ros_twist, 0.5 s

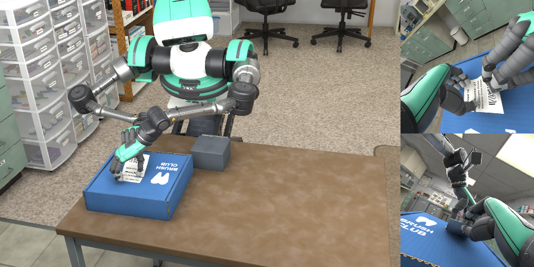R 627 -33 116, 84 25 -48, 50 -2 86, 0, tips 15 41 124, 24 53 125, 6 54 126, -10 43 56, -22 42 51. L 702 -31 90, 2 -3 -100, -42 91 -3, 40, tips 15 -20 125, 21 -74 125, 4 -74 125, -12 -75 121, -27 -77 109. Base. Camera 1818 584 926, -83 -27 -49, -29 96 -5

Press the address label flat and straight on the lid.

right_twist: {linear: {x: 0.000, y: 0.000, z: 0.000}, angular: {x: 0.00, y: 0.00, z: 0.00}}
right_gripper: {position: 0.022}
right_thumb: {thumb_x: -0.001, thumb_y: -0.031, thumb_z: 0.002}
right_index: {index_x: 0.000, index_y: 0.021, index_z: 0.000}
right_middle: {middle_x: 0.000, middle_y: 0.021, middle_z: 0.000}
right_ring: {ring_x: 0.000, ring_y: -0.005, ring_z: 0.013}
right_little: {little_x: -0.001, little_y: -0.002, little_z: 0.008}
left_twist: {linear: {x: 0.000, y: 0.000, z: 0.000}, angular: {x: 0.00, y: 0.00, z: 0.00}}
left_gripper: {position: 0.041}
left_thumb: {thumb_x: 0.000, thumb_y: 0.000, thumb_z: 0.000}
left_index: {index_x: 0.000, index_y: 0.000, index_z: 0.000}
left_middle: {middle_x: 0.000, middle_y: 0.000, middle_z: 0.000}
left_ring: {ring_x: 0.000, ring_y: 0.000, ring_z: 0.000}
left_little: {little_x: 0.000, little_y: 0.000, little_z: 0.000}
cmd_vel: {linear: {x: 0.000, y: 0.000}, angular: {z: 0.000}}
